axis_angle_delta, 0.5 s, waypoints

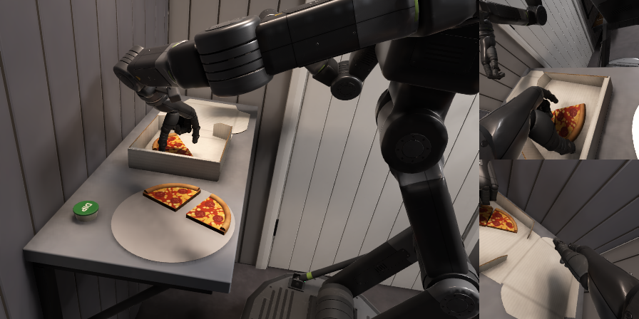R 457 -212 922, 0 0 -100, 98 18 0, 0, tips 65 96 80, 23 80 105, 5 84 111, -13 78 106, -32 69 91. L 476 89 849, -1 -1 -100, 47 88 -1, 59, tips 15 5 124, 15 -96 125, 6 -43 74, -10 -40 66, -22 -39 59. Base. Camera 161 826 1248, 19 -86 -47, -96 -27 12

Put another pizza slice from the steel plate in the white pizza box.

right position: 0.0 0.1 0.1; rotation: -0.83 -0.55 -0.07 0.1; thumb: -0.1 0.0 -0.1; index: 0.0 0.0 0.1; ring: 0.0 0.0 0.0; little: 0.0 0.1 0.1
left position: -4.1 4.9 3.1; rotation: 0.00 -0.01 1.00 37.3; gripper: 6.0; thumb: 0.0 0.0 0.0; index: 0.0 -0.2 0.0; middle: 0.0 0.0 0.0; ring: 0.0 0.0 0.0; little: 0.0 0.0 0.0
base: 0.0 0.0 0.0
